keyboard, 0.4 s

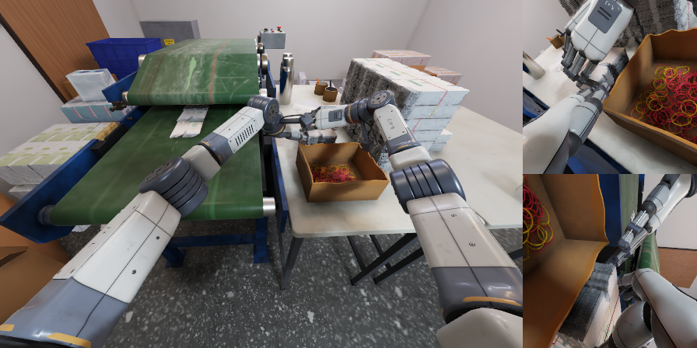R 214 331 590, 0 66 75, -100 0 0, 96, tips 16 -15 122, 21 108 123, 3 99 126, -13 96 122, -27 95 107. L 100 367 468, 14 99 -10, -54 -1 -84, 30, tips 56 -104 74, 26 -143 98, 5 -154 102, -18 -145 97, -40 -123 85. Camera 376, 0 69 72, 100 0 0

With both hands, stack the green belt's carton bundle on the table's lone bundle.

R> d1 f27 s1 x38 thumb -1 1 0 L> a26 r18 s8 z2 index -3 -1 -1
